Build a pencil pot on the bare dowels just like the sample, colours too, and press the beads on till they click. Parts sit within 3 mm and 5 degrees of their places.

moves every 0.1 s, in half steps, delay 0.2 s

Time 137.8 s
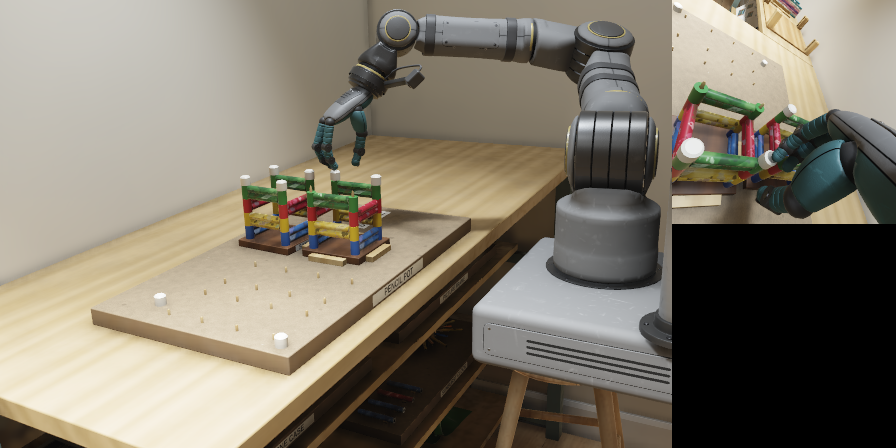C519 R499572545501600497407500462026t512520604i518558605m503559605e599536549

R498530501
R503528503i499503501
R507524505
R507514505i499504502
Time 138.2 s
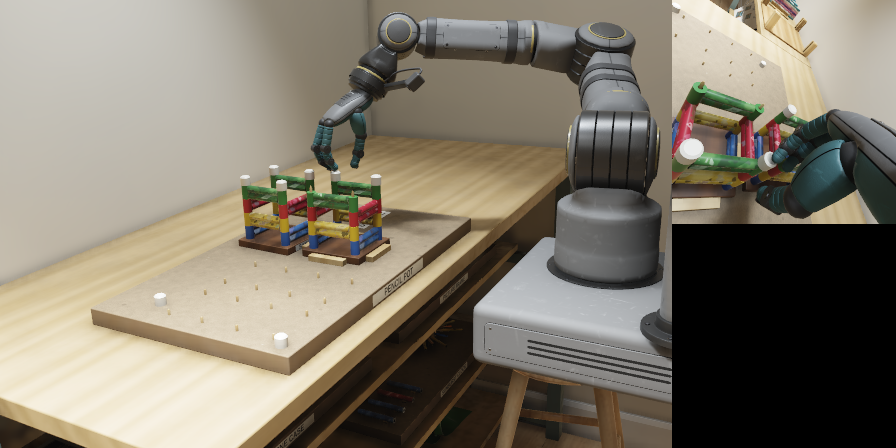C519 R499573545499600496407498462025t512520604i518556604m503559605e599537549

R504504505i500504502
R500494503i500503502
R496488501
R488488492503500497500i500501501
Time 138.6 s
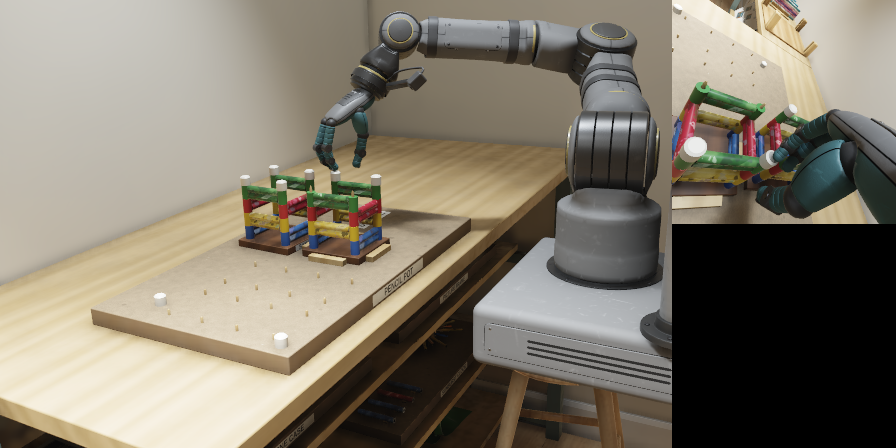C519 R500572545500600496407498462026t512520604i517559605m503559605e599537549

R484490482503500500500i500499500e489492499
R480500477504500502500i500498499e487496500
R482508479505500503500i500498499
R487516488
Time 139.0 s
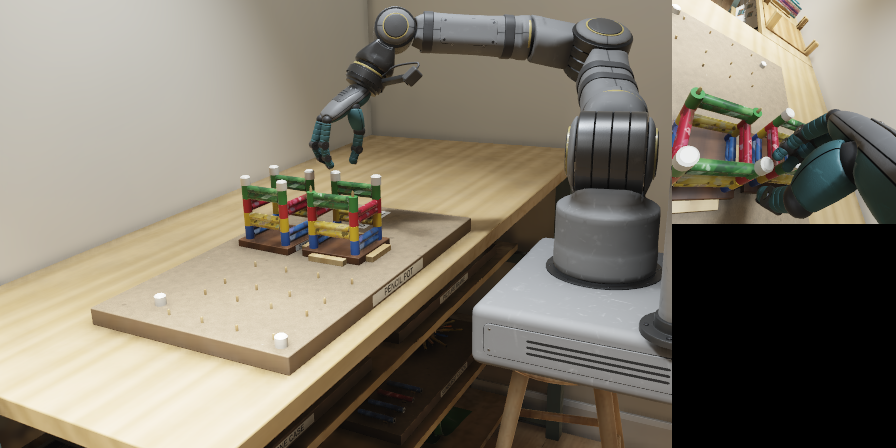C519 R498571543501600498407500462027t512520604i518561606m503559605e598535548

R493520492
R499520498
R500518500
hold
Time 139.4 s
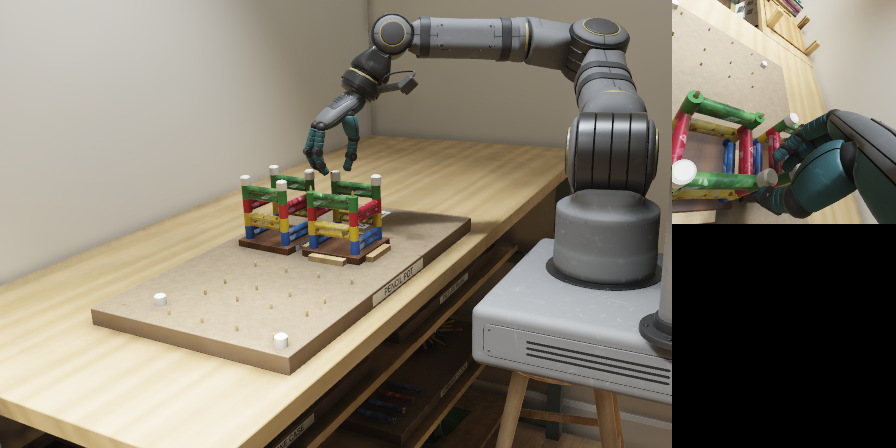C519 R496573541500600500407500462026t512520604i517559605m503559605e597535549

hold
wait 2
Rt500505500i500495500m500495500
hold
Rt500505500i500495500m500495500
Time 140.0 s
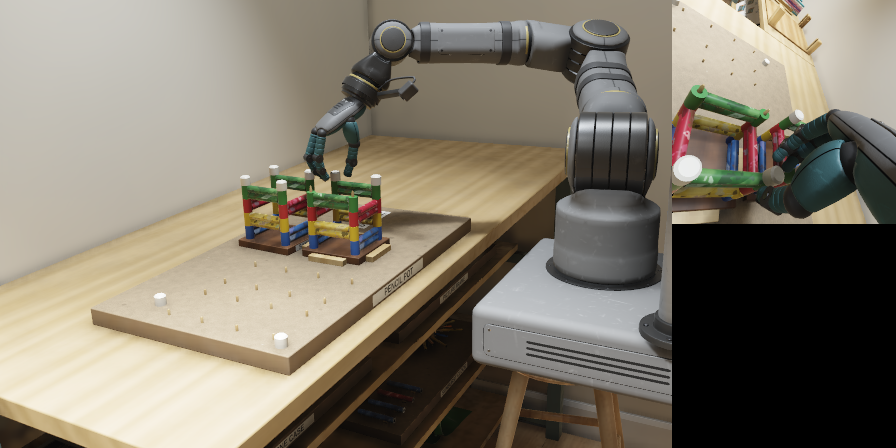C519 R496575541500600500407500462026t512520604i517559605m503559605e597535549

Rt500504500i500495500m500495500
Rt500504500i500495500m500495500
Rt500504500i500495500m500495500
Rt500505500i500499500
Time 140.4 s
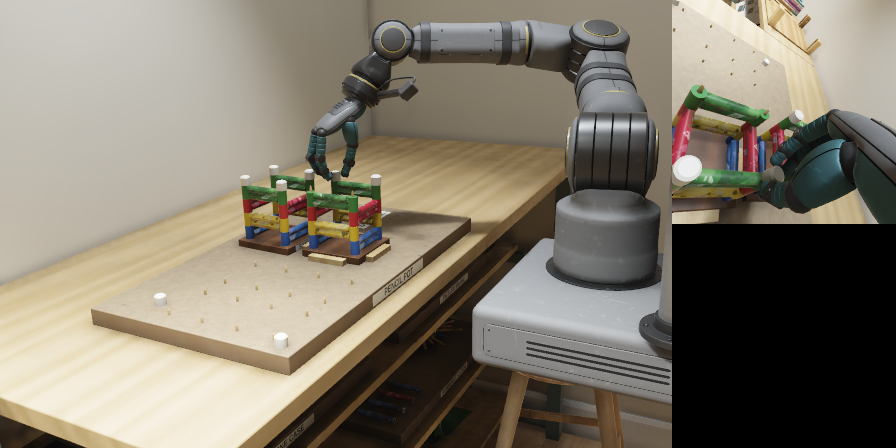C519 R496575541500600500407500462016t513525604i517554605m503554605e597535549

Rt500503499i500497499m500499499
Rt501507498i500495498m501498499
Rt501511496i500492497m501497498
hold
R500496500m500495498
R498494501t501507498i499495499m500496499
hold
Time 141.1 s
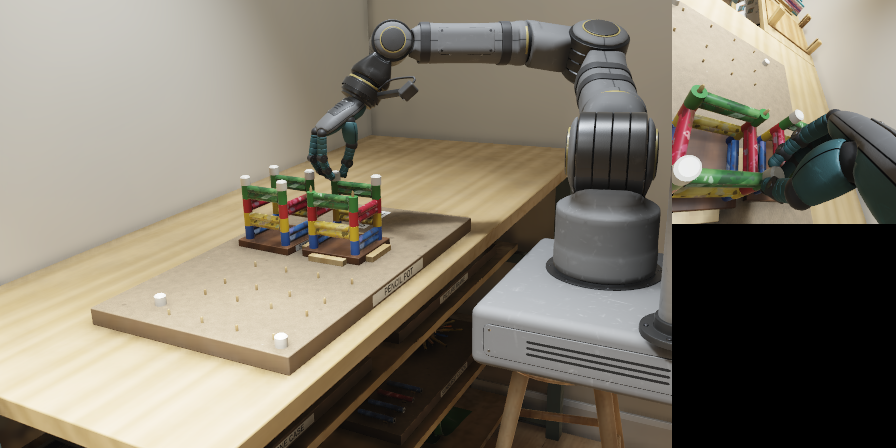C519 R496575541500600500407500462009t513529604i518550605m504550605e597535549

hold
R500498500t500507498
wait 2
R500500500t500504499i500497499m500498499
R498504501t501500500i500501500m500499500
Rt500499500m500501500
Rt500499500i500502500m500502500
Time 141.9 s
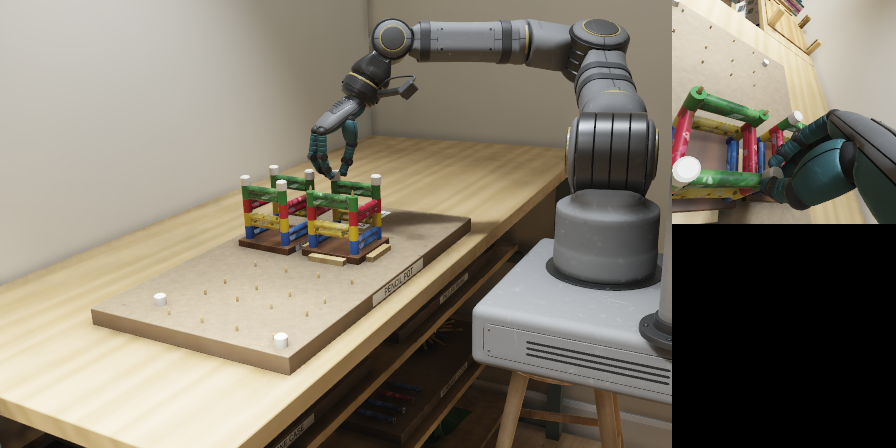C519 R496574541500600500407500462010t513528604i518550606m504550606e597535549

R500500500t500498500i500502500m500503500
Rt500497500i500503500m500503500
Rt500493500i500507500m500507500
Rt500495500
Rt500496500
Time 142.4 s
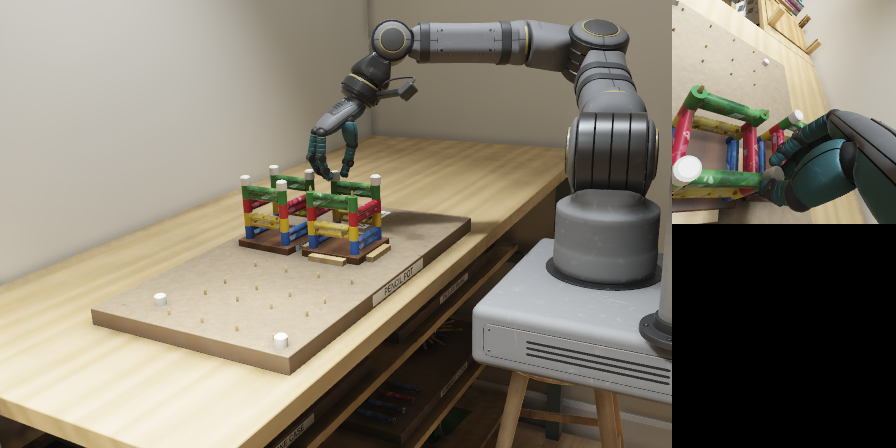C519 R496575541500600500407500462015t513526605i518553606m503553606e597535549

hold
hold
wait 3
R500472500
R499446493500498500500
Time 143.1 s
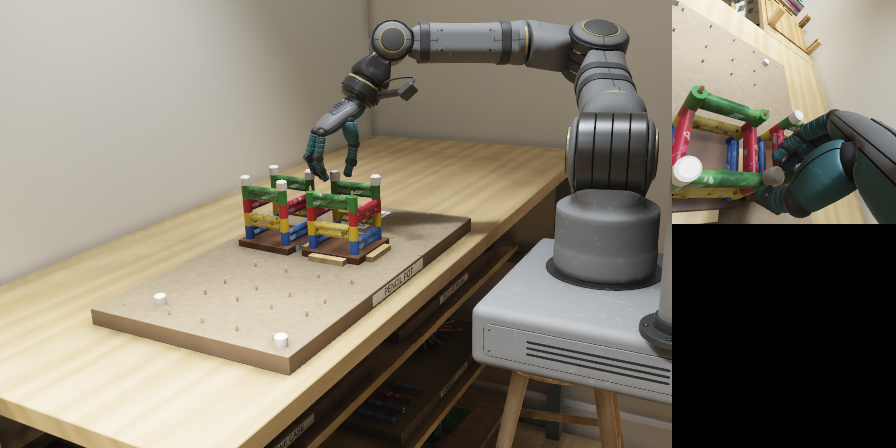C519 R496575541500600500407500462027t513520605i518559606m503559606e597535549

R493440456500494506500
R488460410500488513500e500488494
R483484377500486518500
R483498364499484520500
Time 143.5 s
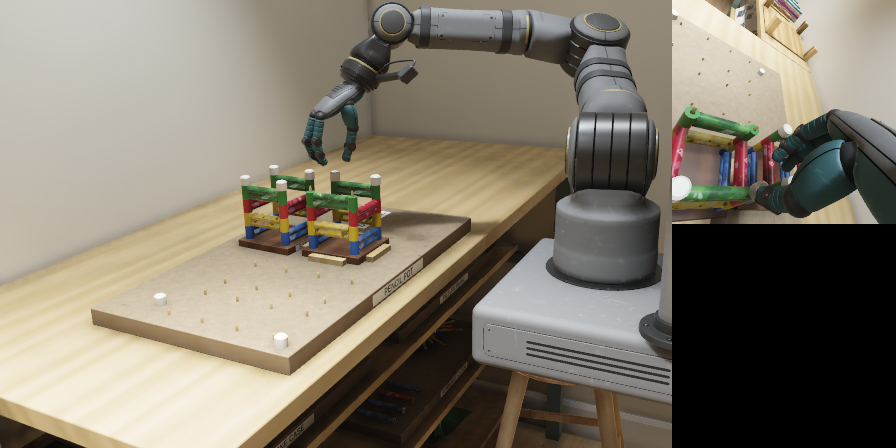C519 R495567538498600500408498460027t513520605i518559606m503559606e596533548

R480506361497484518500
R480510361496484517500
R479514360496486517500
R480516361496486517500e460462484
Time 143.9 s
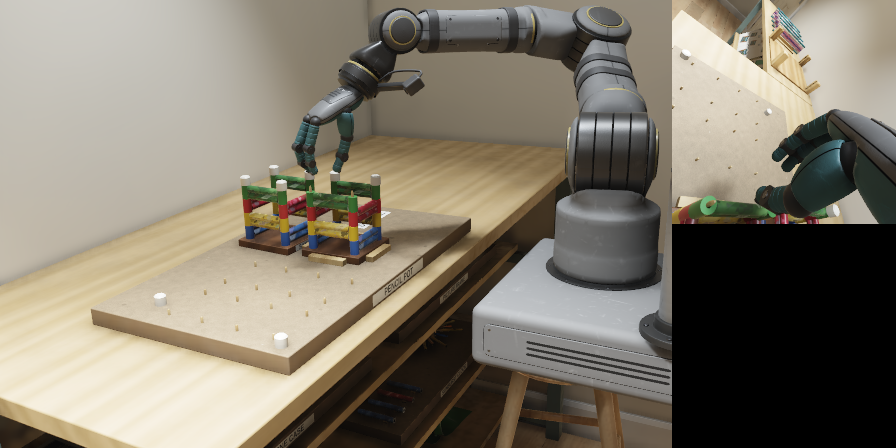C519 R491567515487599499413488452027t513520605i518559606m503559606e596531547

R482518360496486517500e452452475
R482520363496486517500e445442463
R482522363495486515500e442426442
R480524364495486515500e438410413
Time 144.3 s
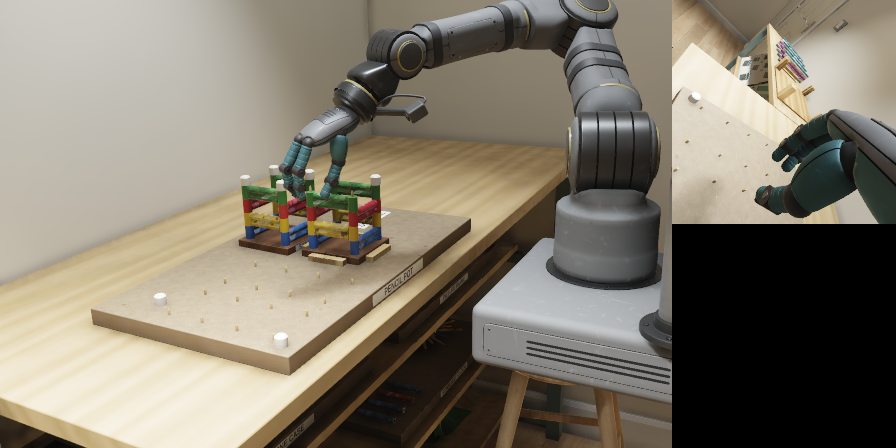C519 R488570491478597496419479446027t513520605i518559606m503559606e589524544

R480528364494486518500e442392368
R483534370494484518500e449388319
R488538389493484517500e460408307
R489534417495486515500
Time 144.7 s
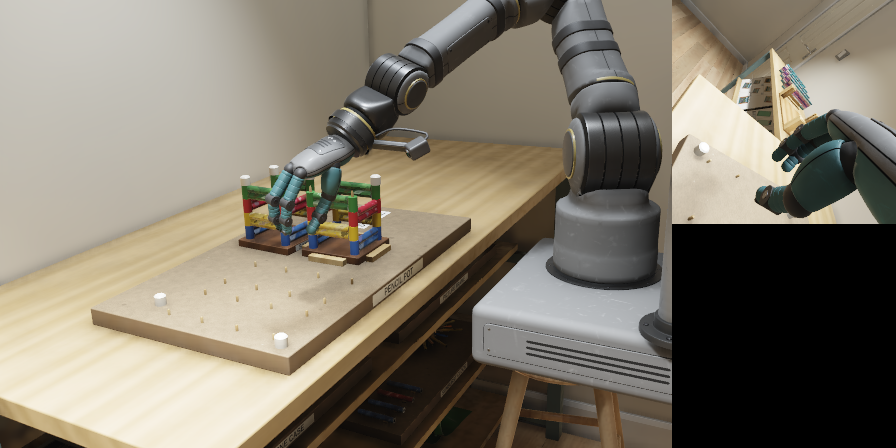C519 R484573470471595493424472441027t513520605i518559606m503559606e579509530

R489524451496490514500
R492514475
R496508493498498504500
hold
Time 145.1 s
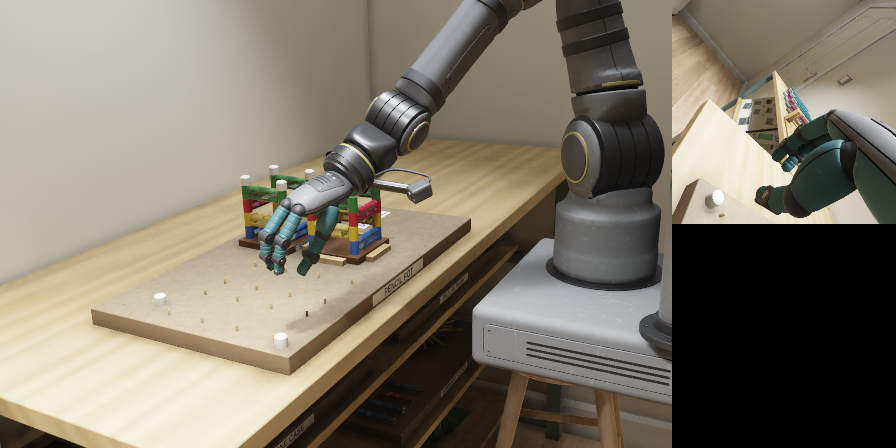C519 R482580453463592487433463435027t513520605i518559606m503559606e572497502

hold
hold
R497506500504500489500
R492514497507500478500
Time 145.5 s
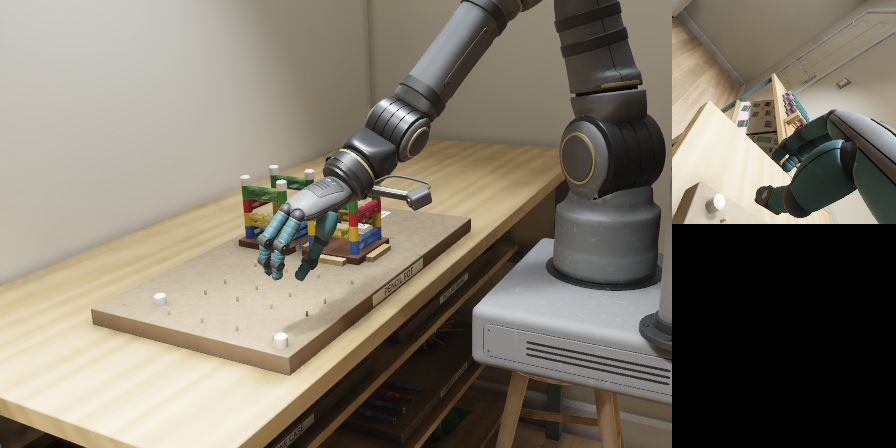C519 R482581452462591486434462435027t513520605i518559606m503559606e571497500

R483530493513500463500
R476548494518500453500
R476566494518500450500
R482576494518500453500
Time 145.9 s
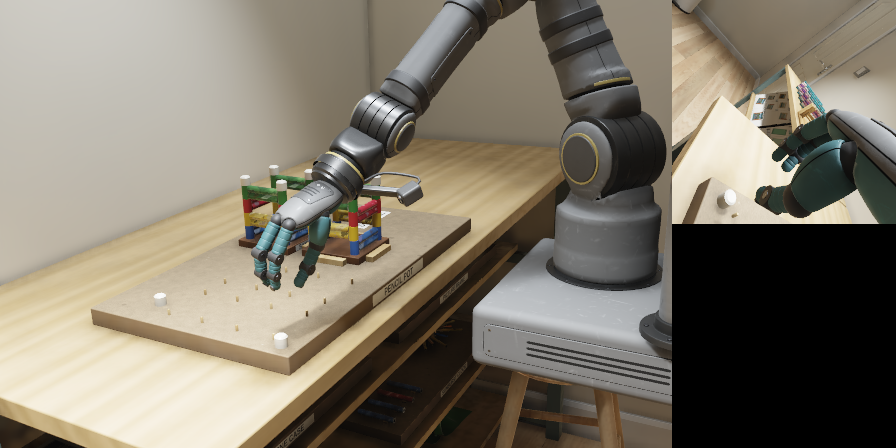C519 R480584451475596491429475434027t513520605i518559606m503559606e566500508

R492570497512500468500
R499554498
R501536502
R501522502
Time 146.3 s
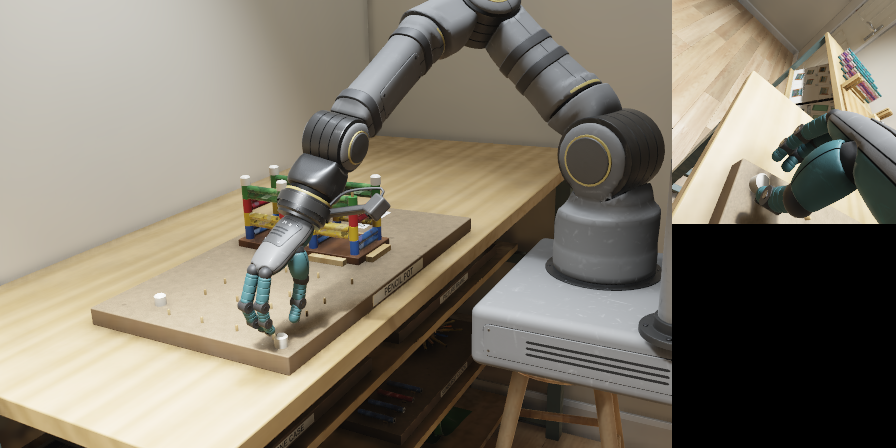C519 R478596450499600499426499432027t513520605i518559606m503559606e548515520

hold
R500504503
hold
hold
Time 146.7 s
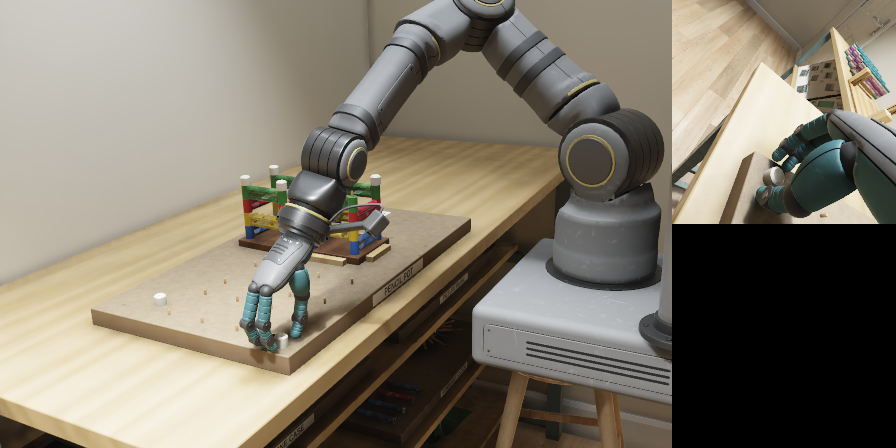C519 R478600450500600500426500432027t513520605i518559606m503559606e545516518

Rt500505500i500498500m500497500
hold
Rt500505500i500498500
Rt500505500i500498500m500497500
Ri500498500m500497500
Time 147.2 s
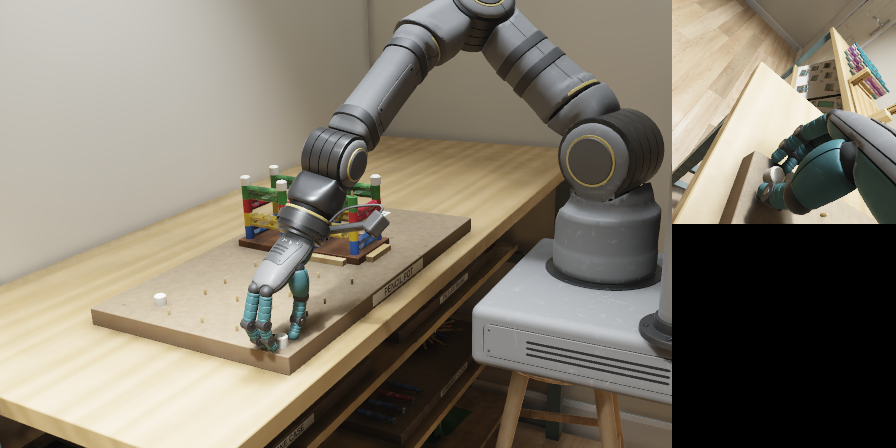C519 R478600451500600500426500432021t513524605i518558606m503557606e545516518

Ri500498500m500497500
Ri500498500m500496500
Ri500498500m500496499
Ri500497500
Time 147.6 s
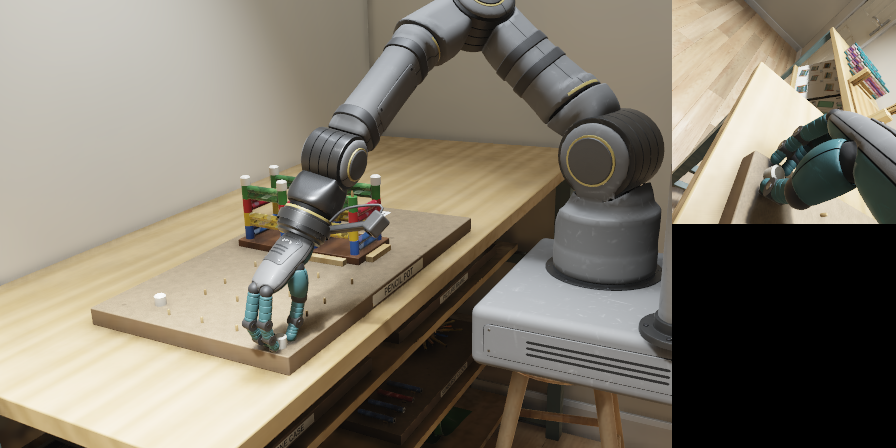C519 R478600451500600500426500432015t513527605i518556606m503553606e545516518

Ri500497500m500497499
Ri500497500m500497499
Rt500499500i500497500m500496499
Rt499498500
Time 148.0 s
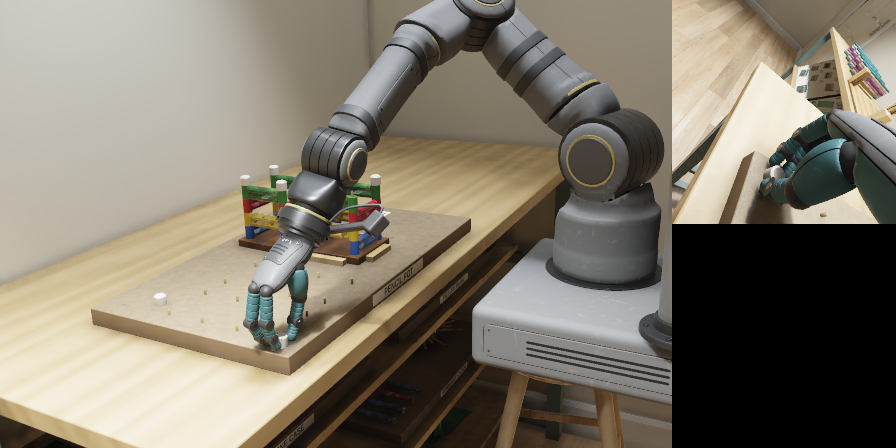C519 R478600451500600500426500432012t513527605i518552606m503551605e545516518

R501494502
R502472506m501499499
R503444516501500504500
R507420544504494523500e568472533
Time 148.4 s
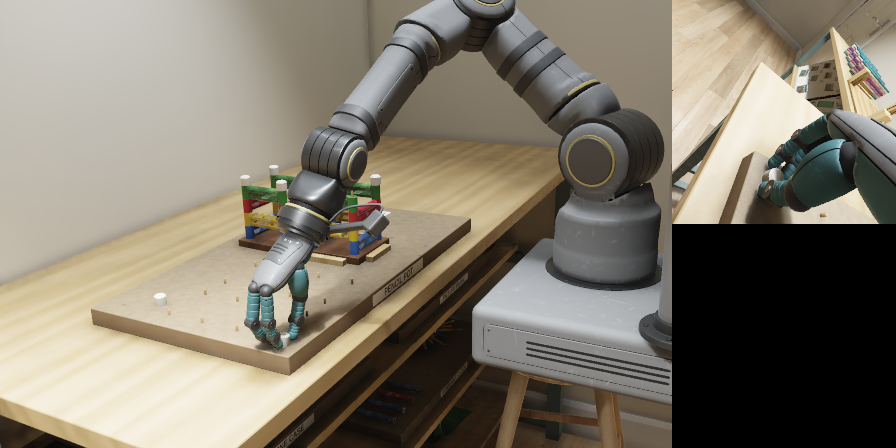C519 R478600451500600500426500432012t513524605i518550606m503548605e546516518

R513412576507490542500e603462543
R519422605509484550500e625476559
R521434619508484549500e626508581
R519446629506484540500e615560609
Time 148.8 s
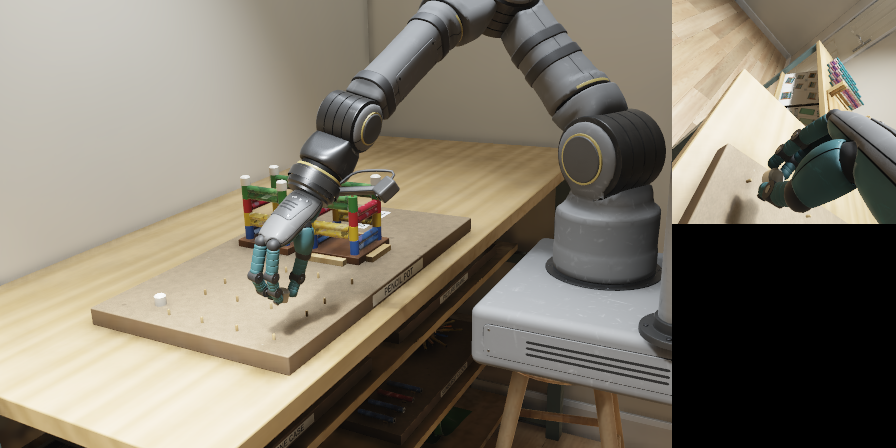C519 R479589456489599501428493431013t513524605i518550606m504549604e555512523

R516452634503484531500
R515458640503486519500
R515462640502486509500
R512468640503486495500
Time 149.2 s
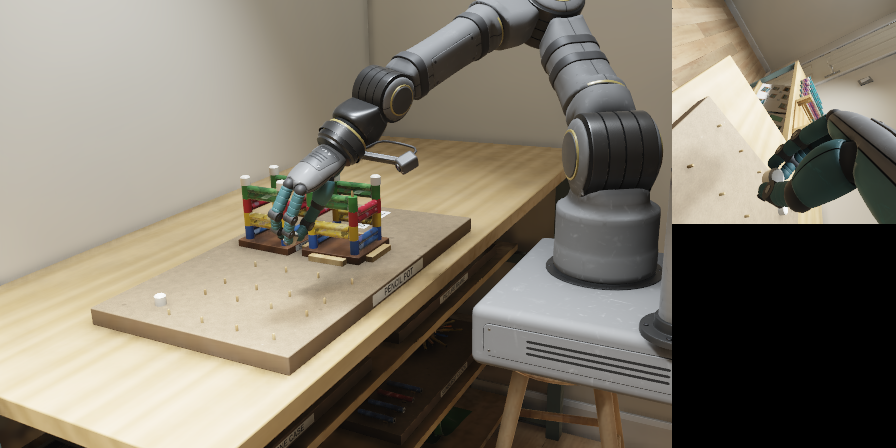C519 R482578477464593503439479424013t512524605i518550606m504549604e575518539

R512474640504484483500
R508480638504484468500
R509484633506484455500
R505490612507484447500
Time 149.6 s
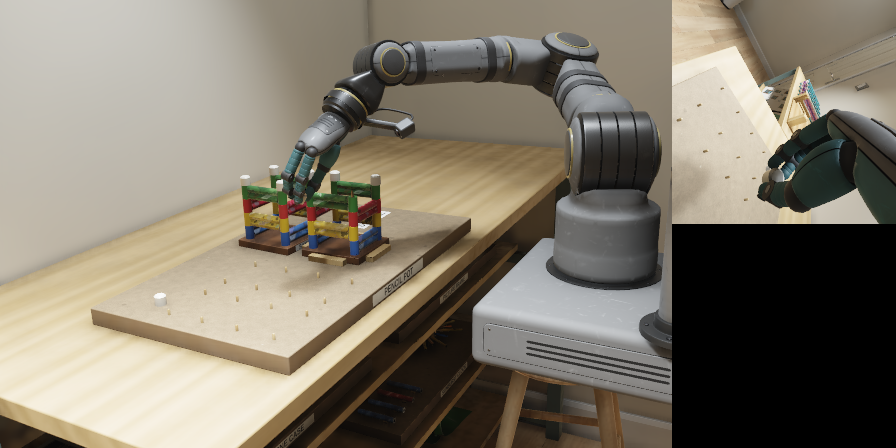C519 R484572501463593502446480418013t512524605i518550606m504549604e586540552

R502496585510486447500
R500500555507490457500
R499502533506494471500
R500504518504496483500
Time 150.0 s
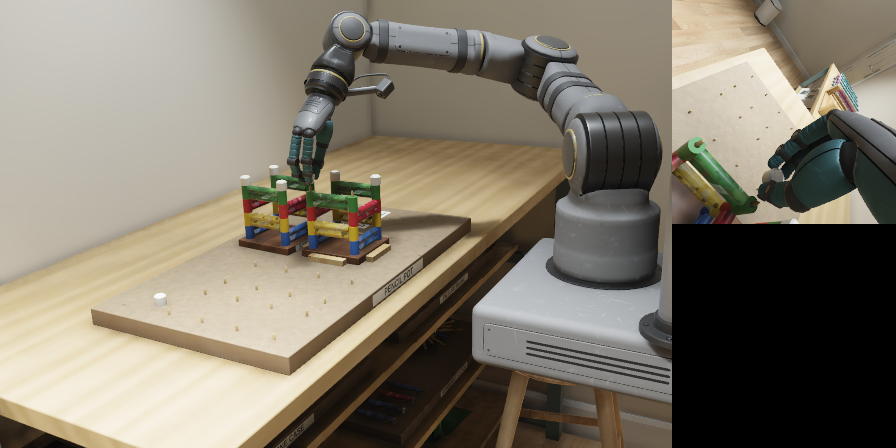C519 R486571523492600503451498413013t512524605i518550606m504549604e578541552

R501506510503498492500e482502497
hold
hold
R498500501502500499500
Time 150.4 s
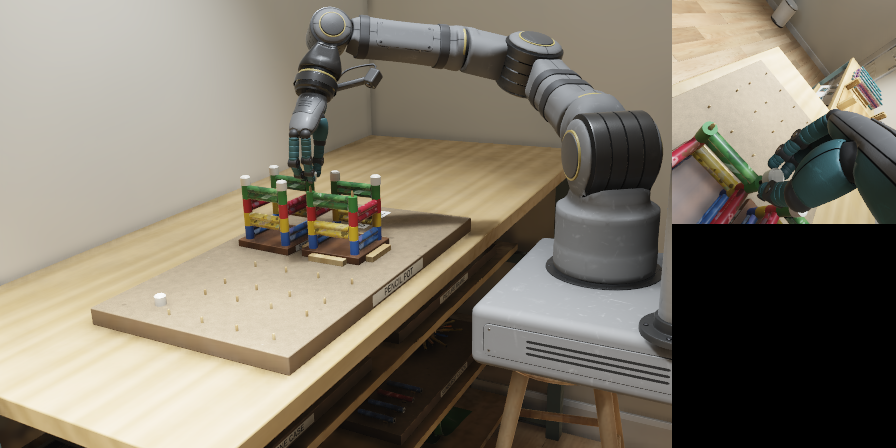C519 R487571526502600505454505412013t512524605i518550606m504549604e572539550

hold
hold
R496502498501500489500
R493502495500500479500
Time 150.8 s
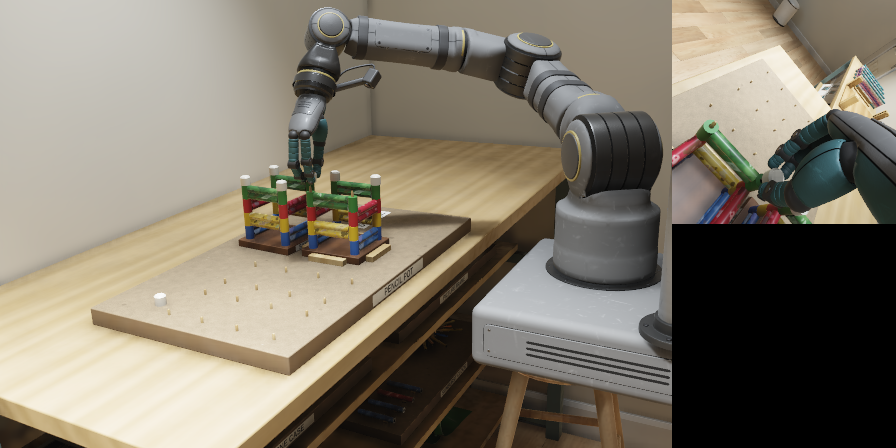C519 R487572526503600505454506412013t512524605i518550606m504549604e571539550

R490504495
R495504497501500489500
hold
R501502502
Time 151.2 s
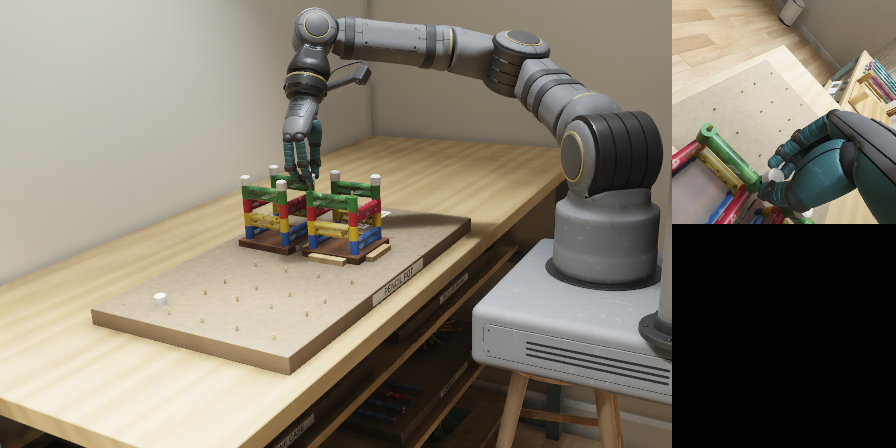C519 R486572526512599505454510412013t512524605i518550606m504549604e567538549

R500504500
R500506500
R500508500
R501508502
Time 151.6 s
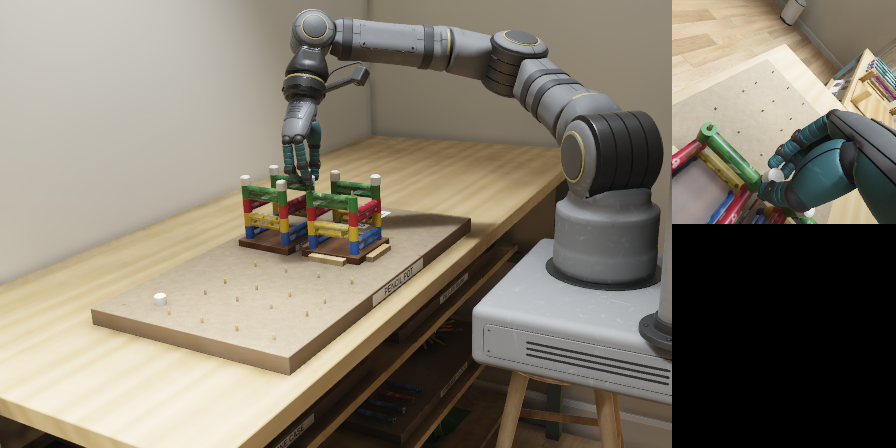C519 R486573526513599506455511412013t512524605i518550606m504549604e566538548

hold
hold
R500500500
hold
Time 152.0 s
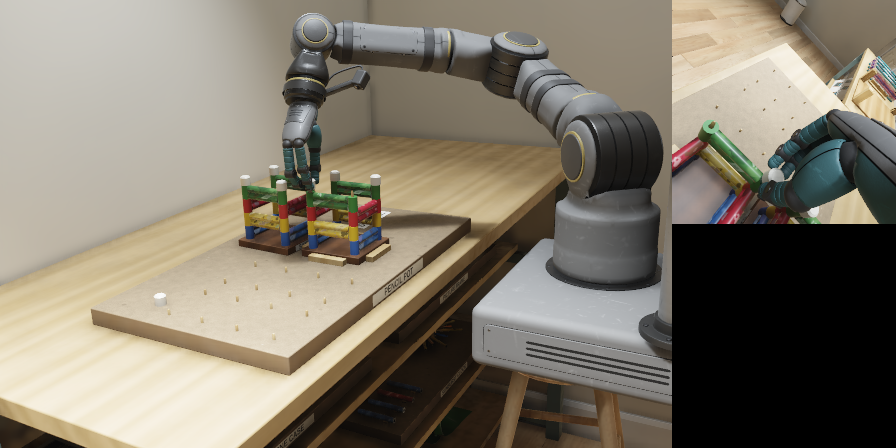C519 R486574526513599506455511412013t512524605i518550606m504549604e566538549

hold
hold
R500502500t500503500m499501501
R500504500t500501500m500501500
Rt500499500i500501500
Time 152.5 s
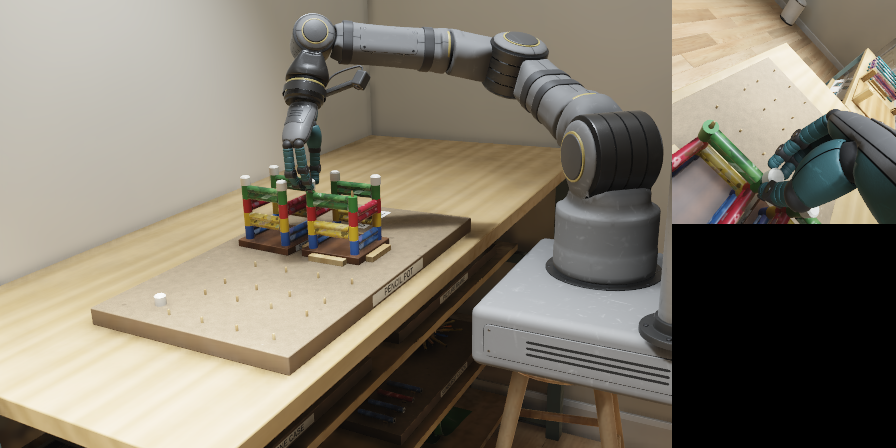C519 R486574525513599506455511412013t512524605i518550606m504549604e566538549

Rt500497500i500502500
Rt500497500i500503500m500502500
Rt500496500i500505500m500504500
Rt500495500i500508500m500508501
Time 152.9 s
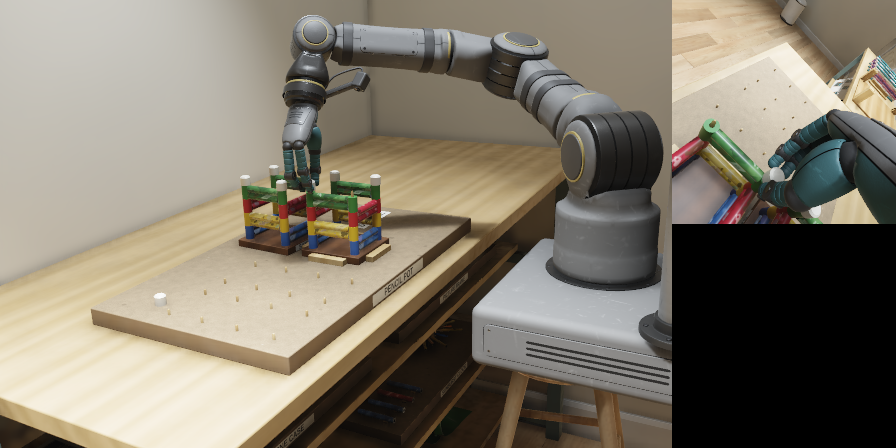C519 R486575525513599506455511412014t512523605i518551606m504549604e566539549

Rt500497500m500507501
Rt500499499
Ri500501499m499503500
R501500502498500501500
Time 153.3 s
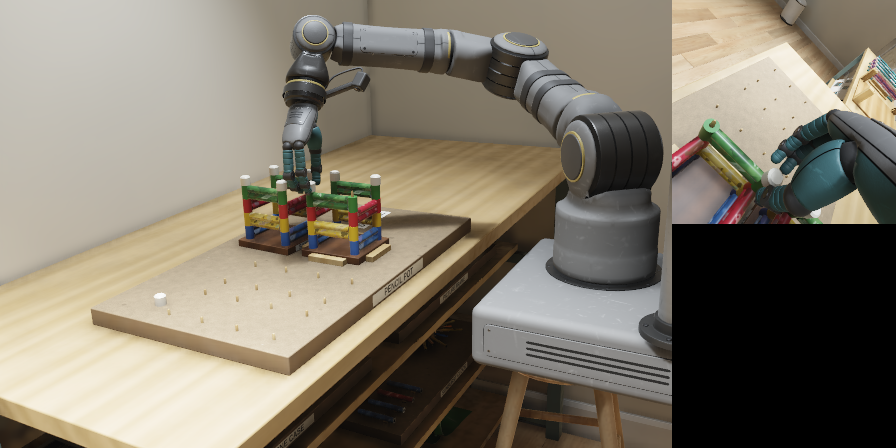C519 R486575525513599506455511412026t512519605i518558606m504556605e566539549

R503502503495500507500t500501500
R504500505493500514500
R504488505492502518500
R505476506490500519500
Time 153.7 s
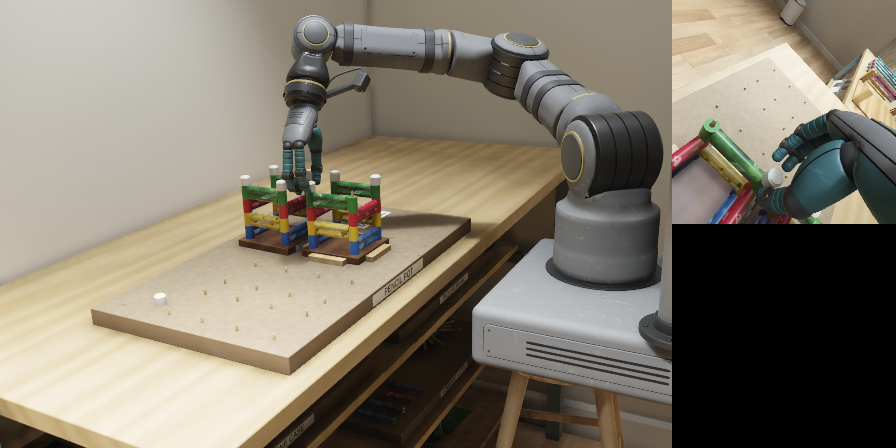C519 R486575525512599506455511412027t512519604i518559605m503559605e567539549

R504472510
R503478516494500505500
R500486524
R501496528497500497500
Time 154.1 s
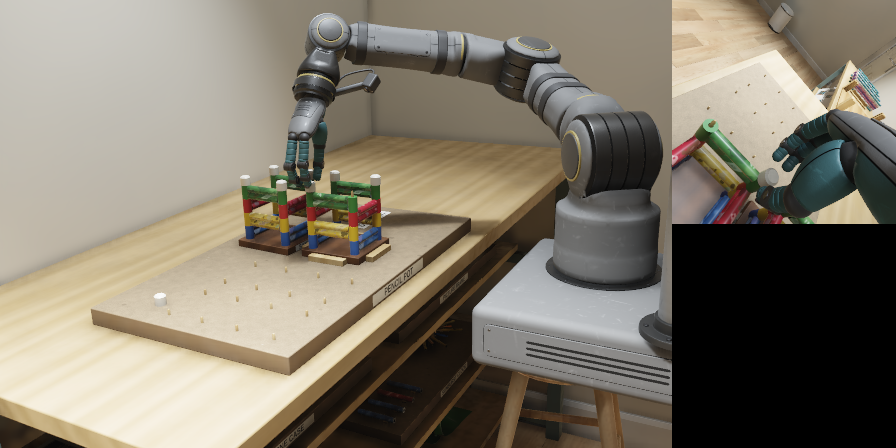C519 R486572526501600500454501411027t512520605i518559605m503559605e572541551

R501502526499500496500
R500508516
R500510506
R500514503
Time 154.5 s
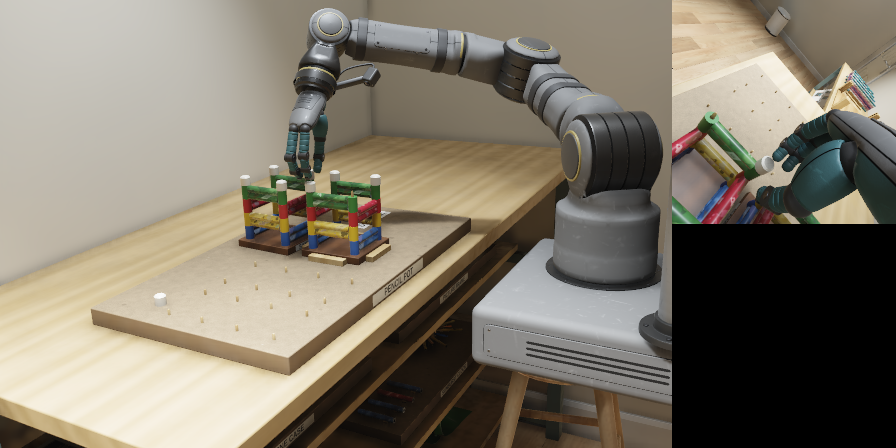C519 R487571530502600499454499411027t512520605i518559605m503559605e571541551

R500516500
R500522500i500500501
R499524498
R500528500e500516506
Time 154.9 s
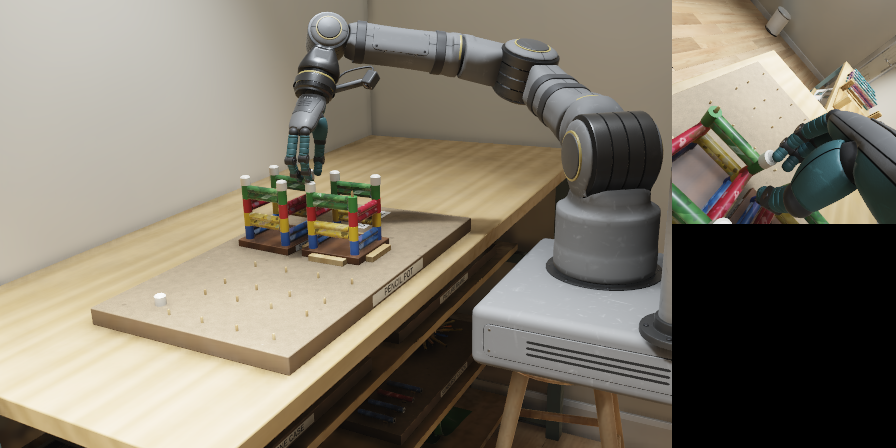C519 R487572531503600498454500411026t512520605i518559605m503559605e571541551

R501528504i500503502
R504526510
R504516510i500505502
R502504509i501505502
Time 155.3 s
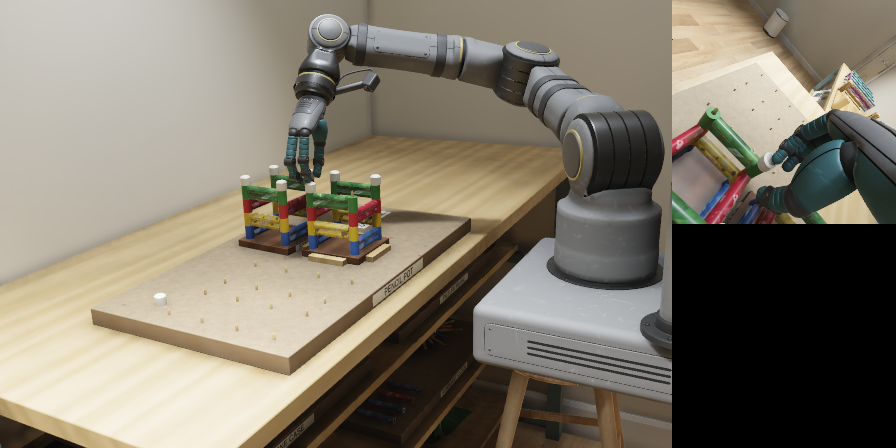C519 R486572530502600497453498412025t512520605i517555604m503559605e571543551

R500496503i501504502
R499490498
R500488487503500500500
R499490477503500503500i499500500
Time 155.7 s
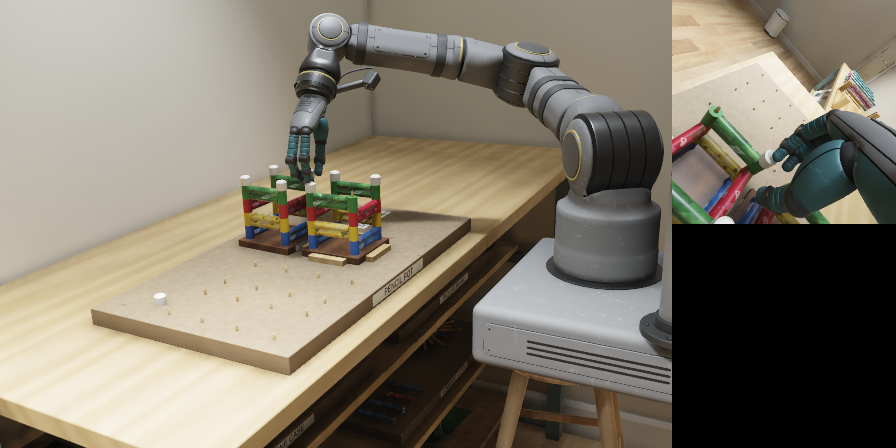C519 R487572531502600497453498412027t512520605i518559605m503559605e571542551

R499498472504500505500i500498499
R501508473504500505500
R500516482
R501522492
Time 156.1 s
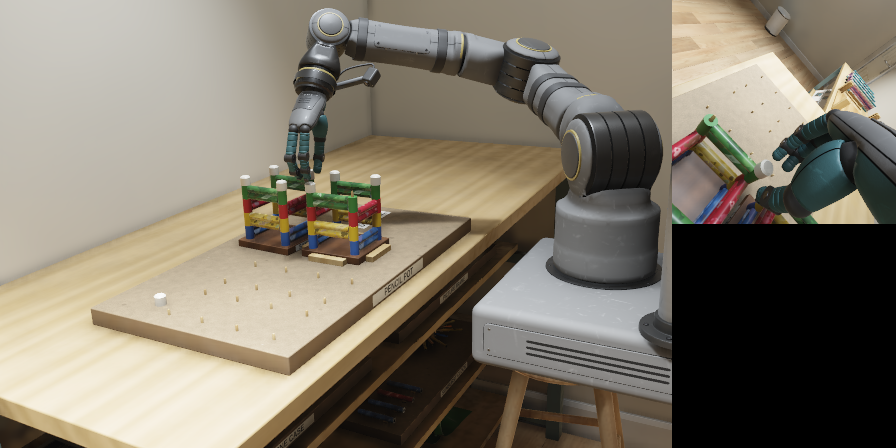C519 R487571529502600499453500412027t512520605i518560606m503559605e572541551

R500520497
R500518500
hold
hold
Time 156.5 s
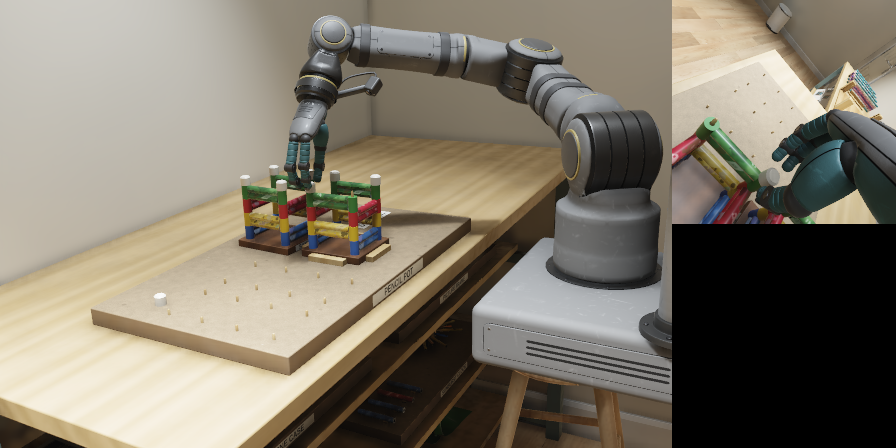C519 R487574526500600500453500411027t512520605i518559606m503559605e573541551

hold
hold
Rt500505500i500494500m500495500
hold
Rt500505500i500494500m500495500
